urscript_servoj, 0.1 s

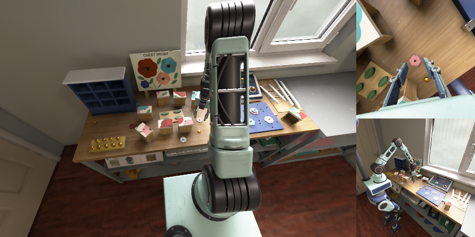R joints 4 44 -9 109 13 28 8, 485 -91 51, 0 0 -100, -49 -87 0, 53. Torso joints 373. Base. Head -8 54. Camera -7 126 740, 58 -8 -81, -14 -99 0
servoj([0.0686, 0.7668, -0.1567, 1.9023, 0.2235, 0.4904, 0.1369])
rq_move(158)
set_torso([0.373])
set_base([0.000, 0.000, 0.0000])
set_head([-0.1356, 0.9432])

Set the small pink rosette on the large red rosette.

servoj([0.0809, 0.7843, -0.1464, 1.8993, 0.2298, 0.4739, 0.1265])
